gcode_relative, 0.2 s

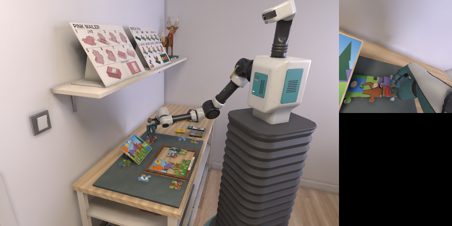R 457 -551 48, 0 0 -100, 44 -90 0, 4, tips 15 38 125, 24 57 125, 6 56 125, -10 41 60, -22 40 55. Base. Camera 784 775 742, -31 -88 -36, -95 32 1

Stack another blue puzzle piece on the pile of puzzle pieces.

G91 G1 X-1.1 Y0.5 Z-3.1 A0.0 B0.0 C-0.9 S0.0
